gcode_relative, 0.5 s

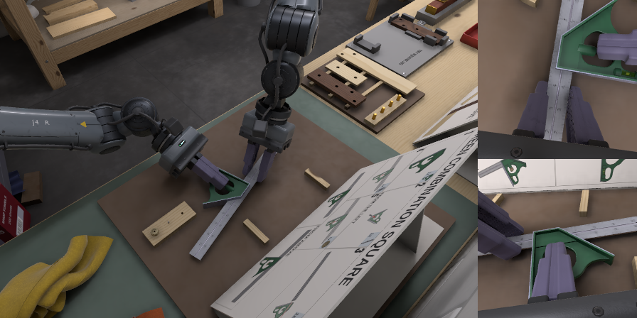R 516 -30 33, 87 25 -43, 27 -96 0, 0. L 543 44 28, 11 -42 -90, -96 -26 0, 25. Base. Camera 850 -277 622, -47 42 -78, 68 73 -1

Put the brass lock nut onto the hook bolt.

T1 G91 G1 X-8.1 Y-4.5 Z16.6 A0.1 B1.2 C0.0 S35.0
T2 G91 G1 X0.0 Y0.0 Z0.0 A0.0 B0.0 C0.0 S0.1
